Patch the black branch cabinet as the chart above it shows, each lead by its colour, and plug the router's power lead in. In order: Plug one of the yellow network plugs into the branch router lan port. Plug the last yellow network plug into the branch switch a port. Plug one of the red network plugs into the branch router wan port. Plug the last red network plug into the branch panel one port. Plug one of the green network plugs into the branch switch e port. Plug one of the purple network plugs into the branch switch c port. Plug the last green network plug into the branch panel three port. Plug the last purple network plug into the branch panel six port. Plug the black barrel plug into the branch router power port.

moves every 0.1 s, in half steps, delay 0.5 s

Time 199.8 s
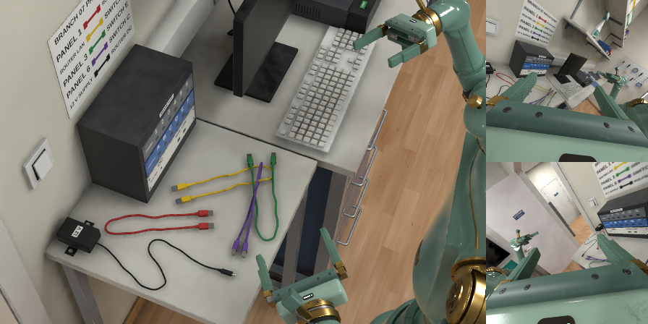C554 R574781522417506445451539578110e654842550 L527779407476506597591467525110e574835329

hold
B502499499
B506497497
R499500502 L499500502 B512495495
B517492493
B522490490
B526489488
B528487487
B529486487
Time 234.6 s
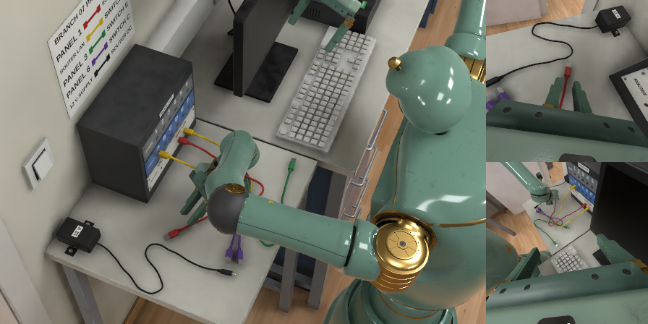C554 R545806561445567450433500575110e647777592 L474871476444576466448500585022e500793433

L480518487
L475522484500498500500
L473524483
L480522487
L487518491
L490516493
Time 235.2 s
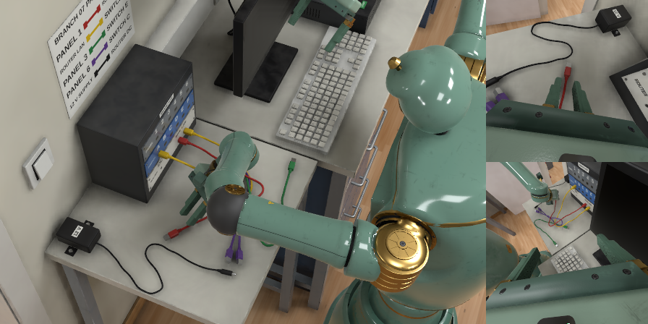C554 R545806561445567450433500575110e647777592 L473872476444576466448500585022e500794432

L491514495
L495508497
hold
L501500498
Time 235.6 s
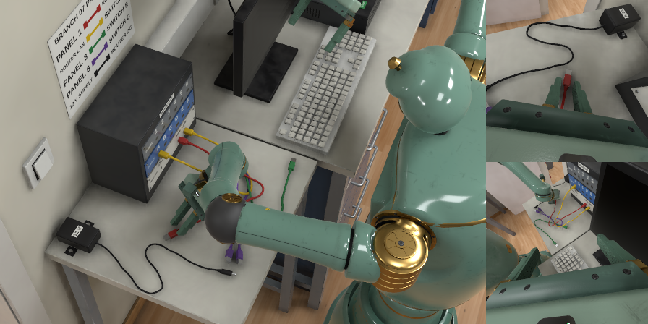C554 R544806561445567450433500575110e647777592 L467877472445576465447500585022e499798430

L501500498500500500478
hold
hold
hold
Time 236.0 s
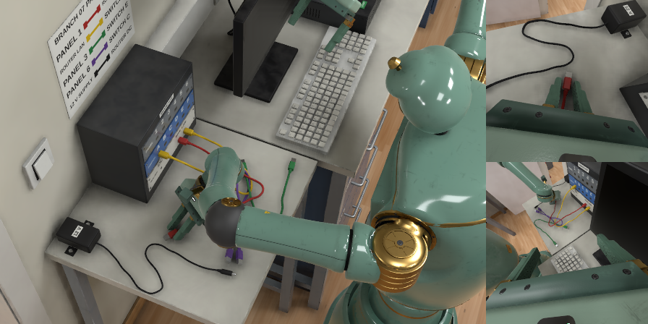C554 R544806561445567450433500575110e647777592 L465880471445576465447500585022e499800429

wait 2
L500480500
L501458503500502500500
L504436514500512500500
L506422526500524500500
L512418545500540500500
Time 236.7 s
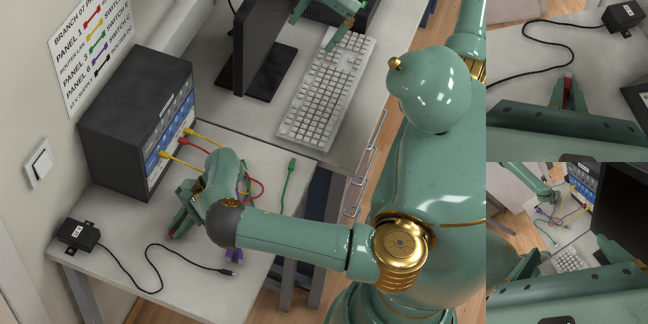C554 R545806561445567450433500575110e647777592 L465880471444576465447500585013e499800429

L518420560500552500500
L519422565500558500500
L520424568500560500500
L522426569500562500500
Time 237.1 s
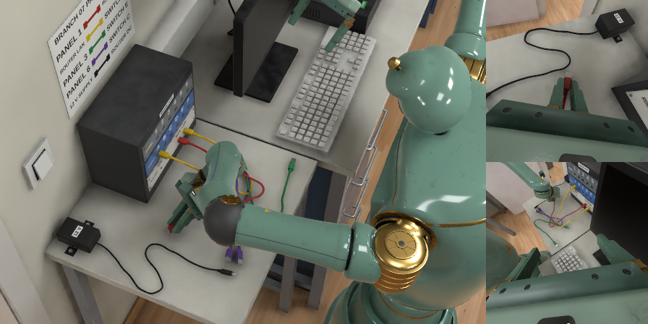C554 R544806561445567450433500575110e647777592 L466872472443576468451500587013e499794428

L520428568500560500500
L501440566501552498500
L480458562501540498500
L467484544500524500500
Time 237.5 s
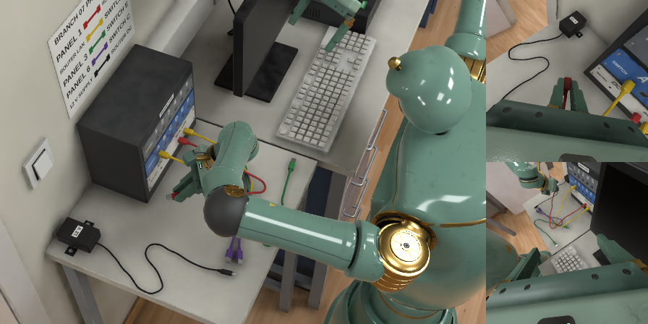C554 R545806561445567450433500575110e647777592 L469854484435575491486500599013e499781425

L466500525500510500500
L478504511
hold
hold
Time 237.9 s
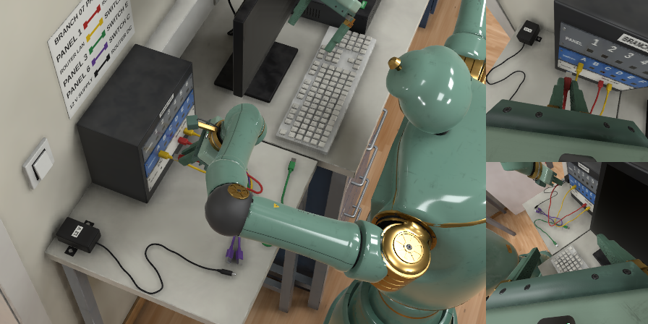C554 R545806561445567450433500575110e647777592 L472839499437575519529500596013e500775421

hold
hold
hold
L491500504501500503500
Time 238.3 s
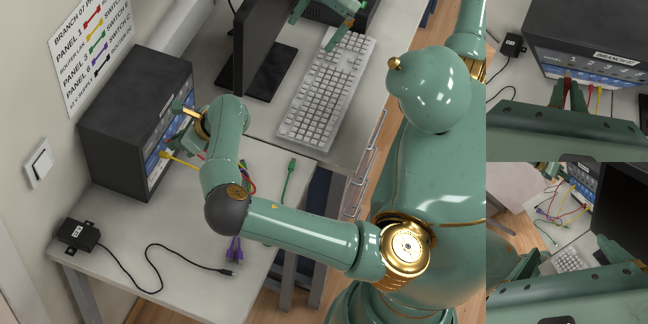C554 R544806561445567450433500575110e647777592 L466837506440576526540500592013e500777422

L483500511503500504500
L481500510503500504500
L482498508
L485498508
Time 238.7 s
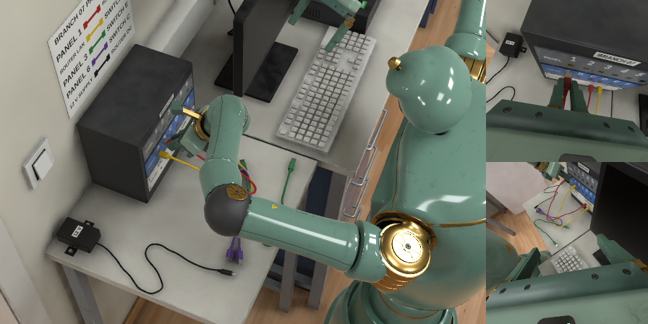C554 R544806561445567450433500575110e647777592 L466837506440576526540500592013e500777422

L483498507
L480500507
L480500507
L483500507
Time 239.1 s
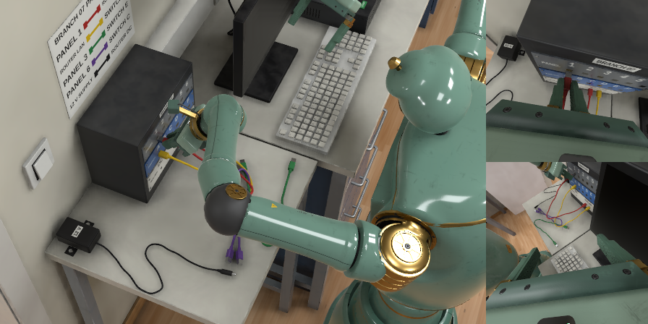C554 R544806561445567450433500575110e647777592 L463837508438574527540500592013e500779423

hold
L493500501
L498500499
L504500497
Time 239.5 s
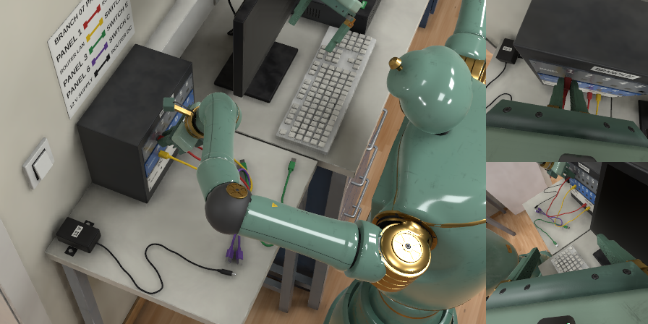C554 R545806561444567450433500575110e647777592 L460837509439574527540500592013e500780425

L506500497
L506500497
hold
hold
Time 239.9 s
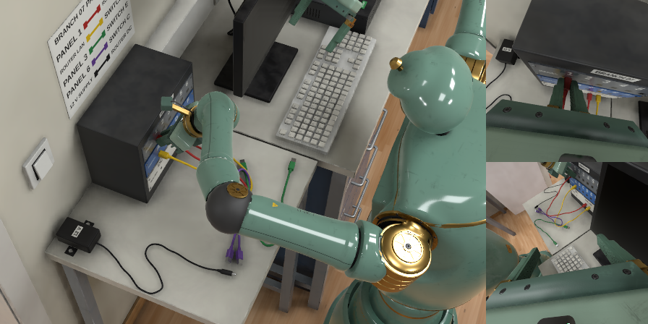C554 R545806561444567450433500575110e647777592 L460837509439574527540500592013e500780425

L506500497498500499514
L506500497498500499509
hold
hold
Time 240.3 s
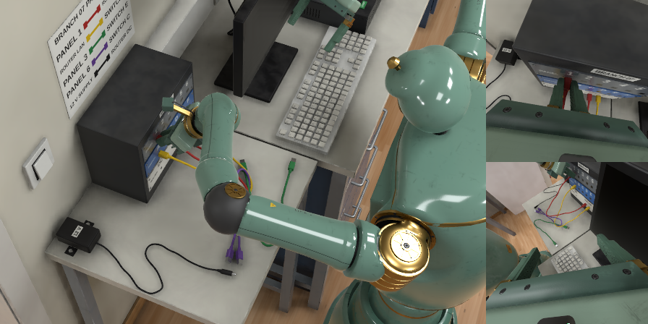C554 R544806561445567450433500575110e647777592 L460837509438573527540500592013e500780424

L506492497
L519478490
L539470487501502498500
L562472486501508498500e507466479
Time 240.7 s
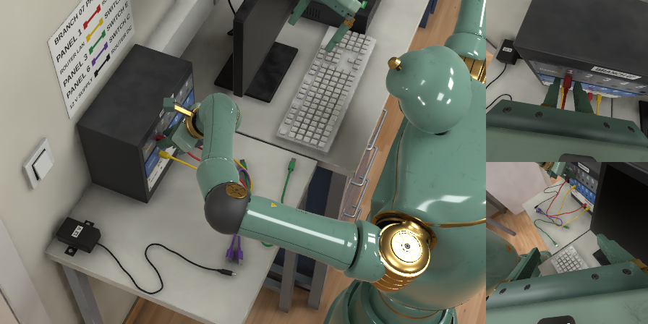C554 R545806561445567450433500575110e647777592 L460837509438574527540500592022e500779424

L581492489499518497500
L594518494497528496500
L598540499496540495500
L593556500497552494500
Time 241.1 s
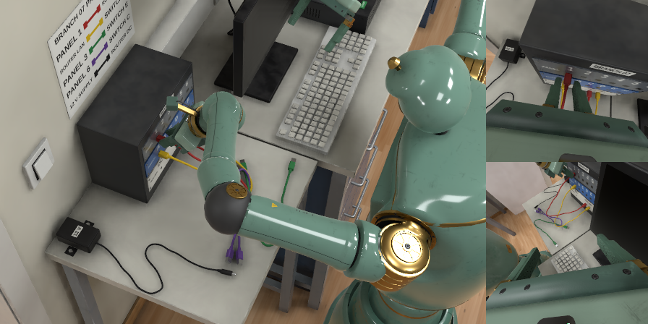C554 R544806561445567450433500575110e647777592 L463834508438574527540500592022e500778423

L583564502495558493500
L574566502492560493500
L570568501494562494500e492538482
L564572503494562494500e493534487
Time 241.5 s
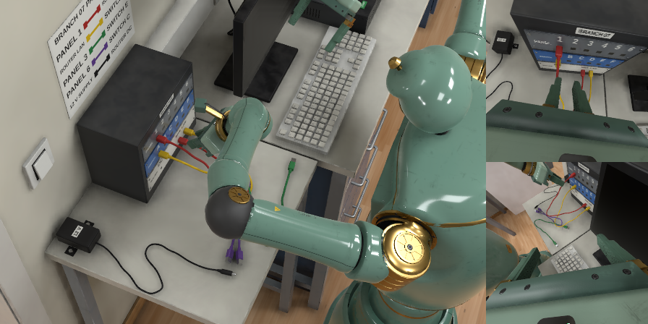C554 R545806561445567450433500575110e647777592 L482835506444575536555500584022e500773418

L554576504494552494500e495538502
L538578509496540495500e496544516
L523572512496526498500e498544521
L509552512500512500500e499536518
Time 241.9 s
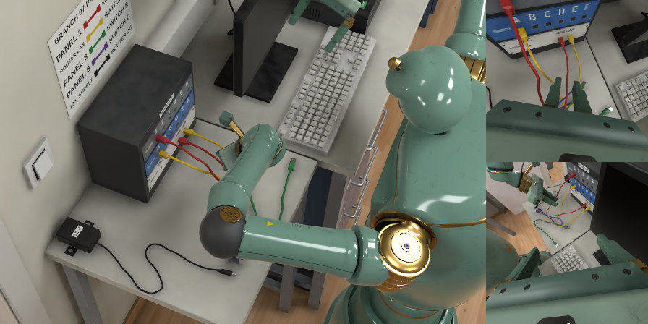C554 R544806561445567450433500575110e647777592 L499848507467579552585501553022e498781413

L503532506
L504514502
hold
hold
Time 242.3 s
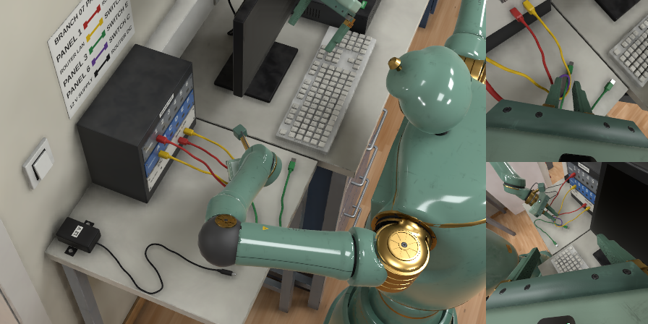C554 R545806561445567450433500575110e647777592 L509865509488581557598500521022e497789414

L497486523498498499500
L493476546496498500500
L489480562496498500500
L486488568497496501500
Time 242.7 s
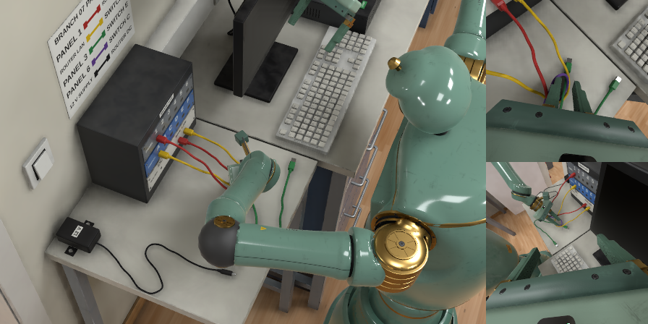C554 R545806561445567450433500575110e647777592 L509871510490581557598500518022e497795416

L487496561497496501500
L489506549498496499500
L493520530498498499500e511510533
L496530512
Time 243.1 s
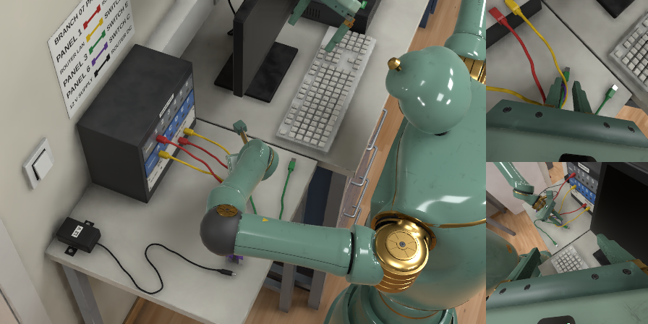C554 R545806561445567450433500575110e647777592 L508868517489582556598500519022e497793421

L502534492
L504534480
L505530473
L509526471
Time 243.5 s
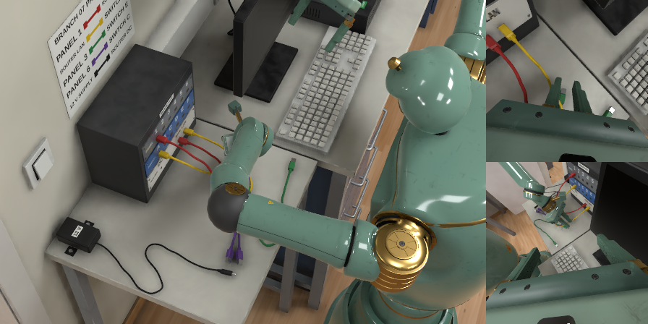C554 R545806561445567450433500575110e647777592 L506868529489584554598499521022e500793434

L506516472
L505510473
L506512476
L504512480
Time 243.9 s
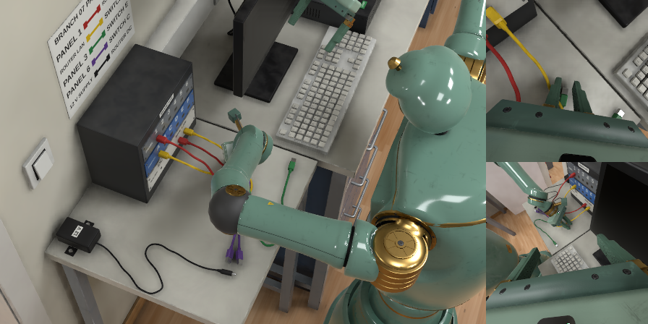C554 R545806561445567450433500575110e647777592 L506876528489584553598500521022e501797435

hold
L503512490496498498478
hold
hold
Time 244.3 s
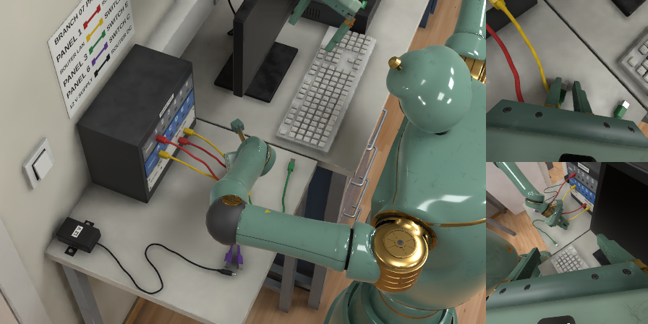C554 R545806561444567450433500575110e647777592 L507878523488583554598501521022e499799430

hold
hold
hold
hold
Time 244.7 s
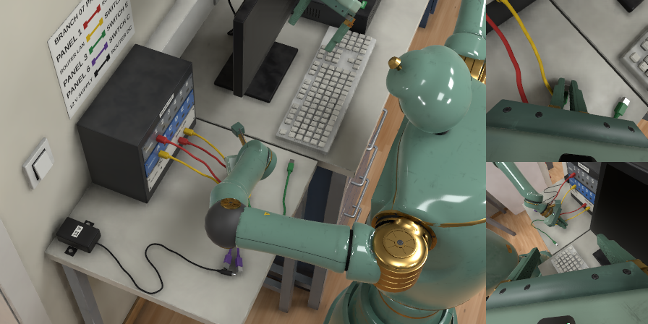C554 R545806561445567450433500575110e647777592 L507879521488583554598501521011e499800429

hold
hold
hold
hold
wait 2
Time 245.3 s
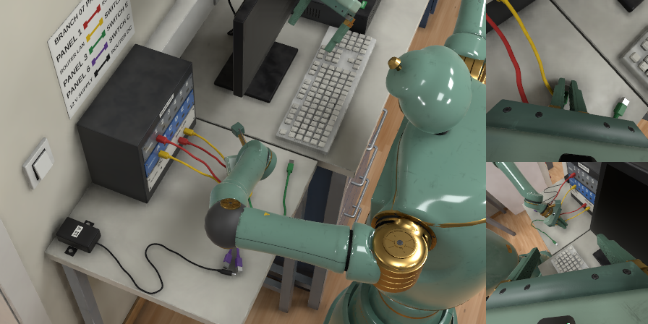C554 R545806561445567450433500575110e647777592 L507879521488583554598500521011e499800429

hold
hold
hold
hold
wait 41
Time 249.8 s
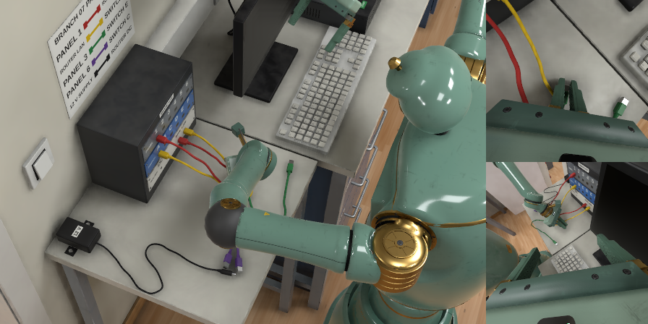C554 R545806561445567450433500575110e647777592 L507879521488583554598500521011e499800429

hold
hold
hold
hold
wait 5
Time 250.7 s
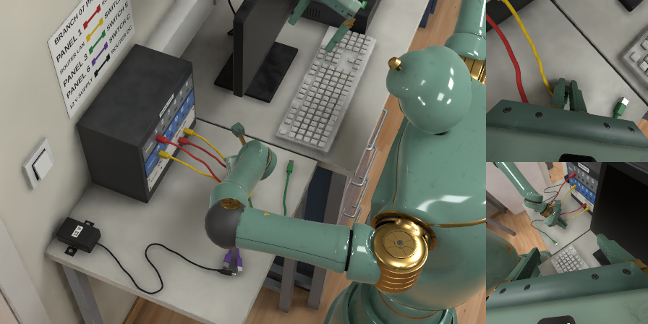C554 R545806561445567450433500575110e647777592 L507879521488583554598500521011e499800429

hold
hold
hold
hold
hold
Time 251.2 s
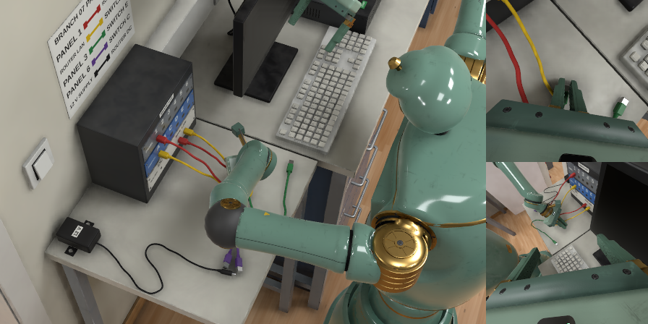C554 R545806561445567450433500575110e647777592 L507879521488583554598500521011e499800429

hold
hold
hold
hold
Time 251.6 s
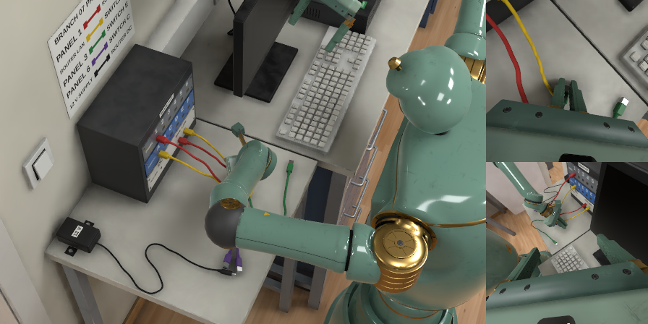C554 R545806561445567450433500575110e647777592 L507879521488583554598500521011e499800429

hold
hold
hold
hold
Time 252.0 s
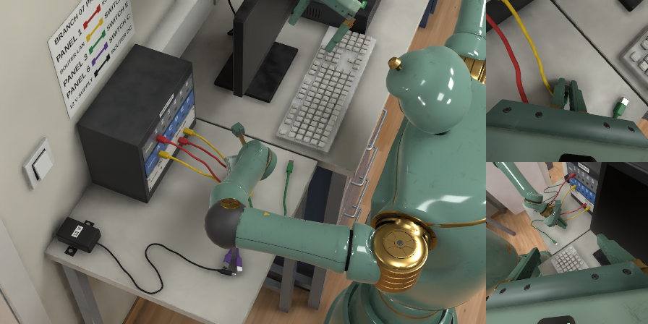C554 R545806561445567450433500575110e647777592 L507879521488583554598500521011e499800429

hold
hold
hold
hold
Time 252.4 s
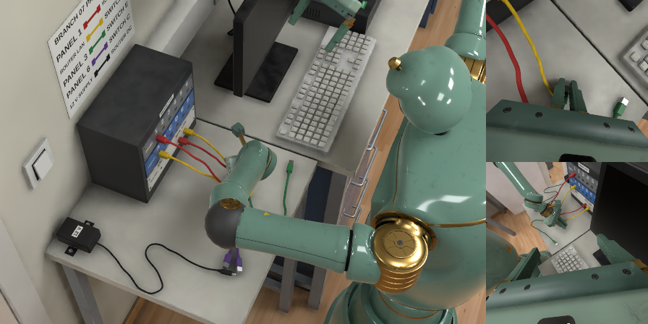C554 R545806561445567450433500575110e647777592 L507879521488584554598500521011e499800429

hold
hold
hold
hold
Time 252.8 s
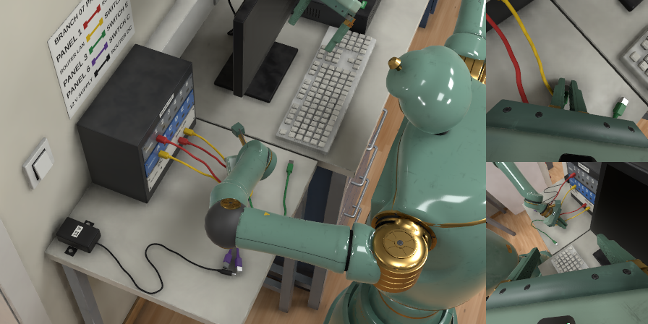C554 R545806561445567450433500575110e647777592 L507879521488584554598500521011e499800429

hold
L500506500
L499500511498502499500
L497496523498504499500
L497496539500510500500
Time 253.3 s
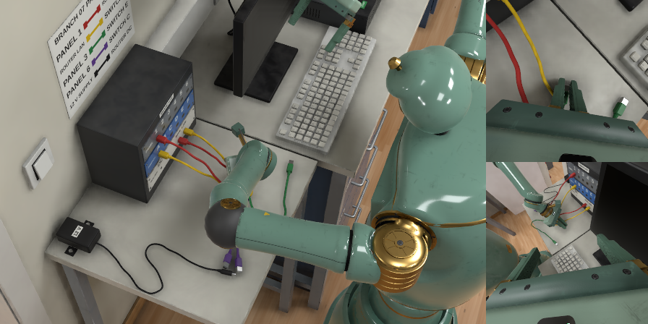C554 R545806561445567450433500575110e647777592 L507879521488584554598500521011e499800429

L502496547502514501500
L504496548502516501500
L504498548500516500500e518498539
L503498540500514500500
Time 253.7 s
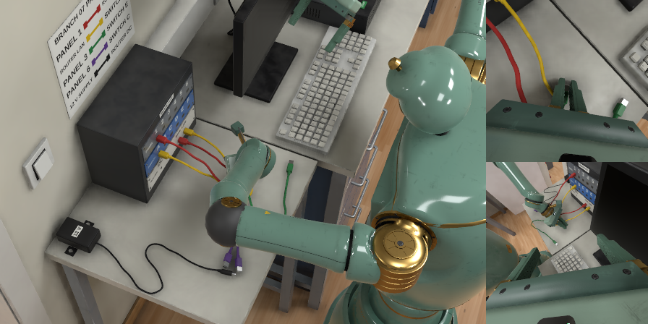C554 R545806561445567450433500575110e647777592 L507879522489584553598500520011e499799430

L502498530500512500500
L501500514
L500500504502502501515
hold
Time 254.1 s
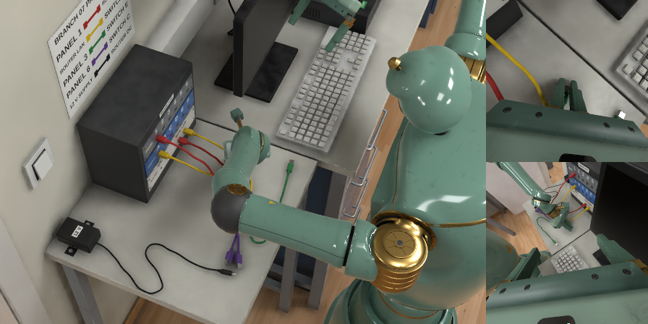C554 R545806561445567450433500575110e647777592 L507878532495584554600500510011e502800437

L501500498
hold
L500500496
L500500487
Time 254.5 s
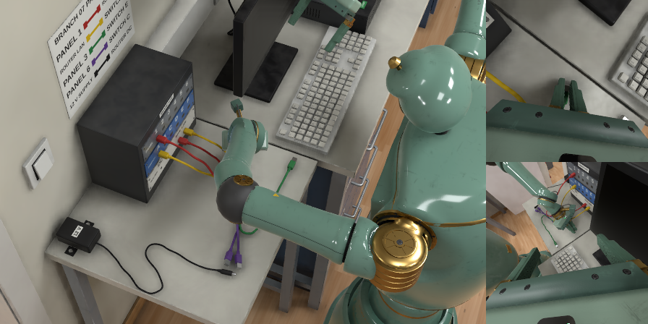C554 R544806561445567450433500575110e647777592 L507878538499584554600500503011e504801443

L501498478
L501498473
L502498476
L501498485
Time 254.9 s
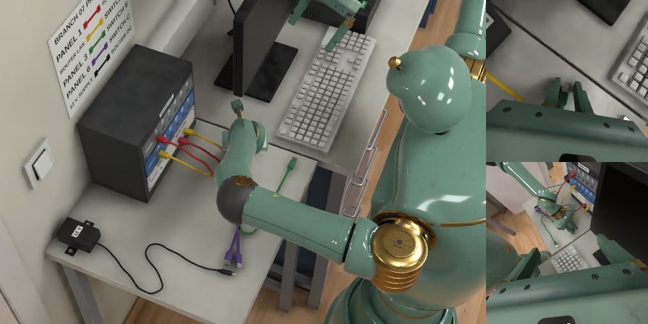C554 R545806561445567450433500575110e647777592 L507878538499584555600500502026e504801443

hold
hold
hold
L498504495494496499500
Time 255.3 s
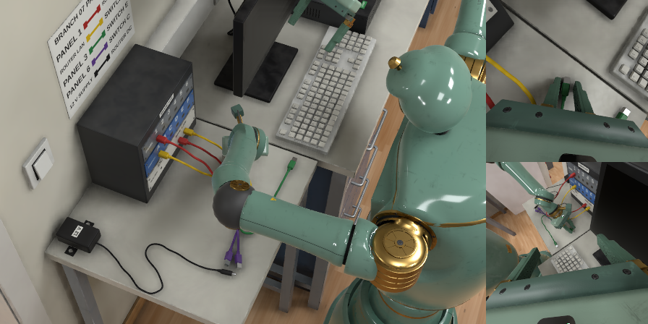C554 R545806561445567450433500575110e647777592 L507878533498584555600500503026e503800439

L499506490489494499500
L499504493
hold
hold
L501498498500500500474
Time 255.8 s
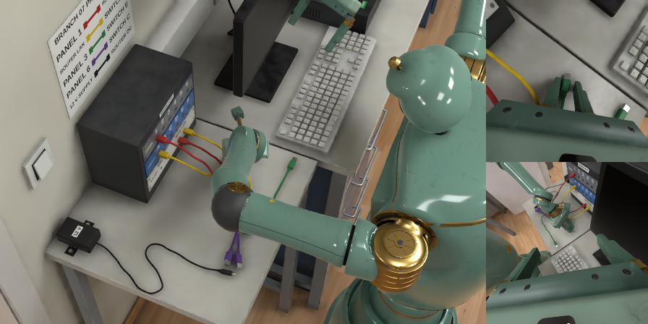C554 R545806561445567450433500575110e647777592 L508878532498584555600500503026e502799438

hold
hold
hold
hold
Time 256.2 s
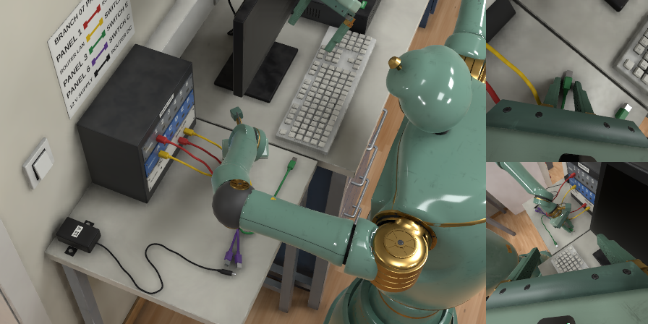C554 R545806561445567450433500575110e647777592 L507879531498586551600500505026e503799439

hold
hold
hold
L501480498
L498460495500496500500
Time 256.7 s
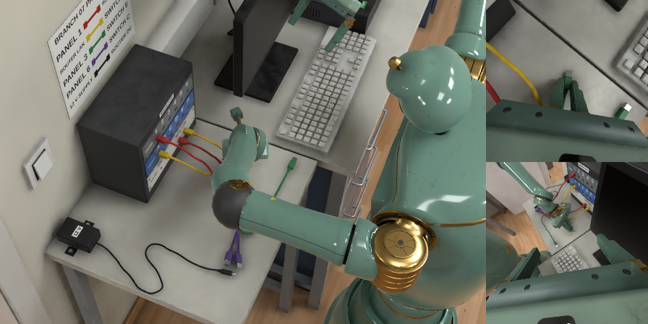C554 R545806561445567450433500575110e647777592 L507879530498586551600500505013e502798439

L493444480500482500500
L486438463502466501500
L481446451502454501500
L477460449502448501500e496458470
L472460464504446502500e500466487
L464454483504446502500e507466504
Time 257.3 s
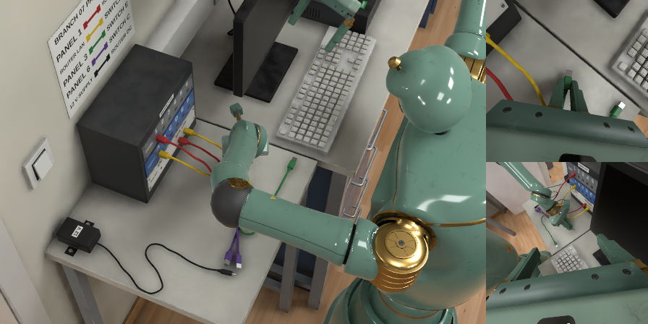C554 R544806561445567450433500575110e647777592 L507874529496586550600500508013e502795438

L458448502501446503500e513470523
L455444521501444503500e522468544
L458450539503444504500
L464460553502448505500
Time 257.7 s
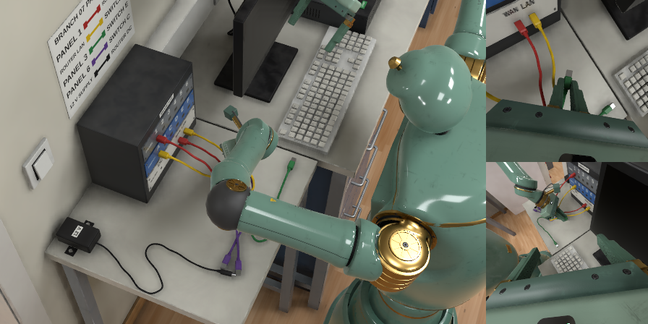C554 R544806561445567450433500575110e647777592 L502863519478585548591500542013e500785430

L462484557502458505500
L459506555503470504500
L461520538503484504500
L471522521
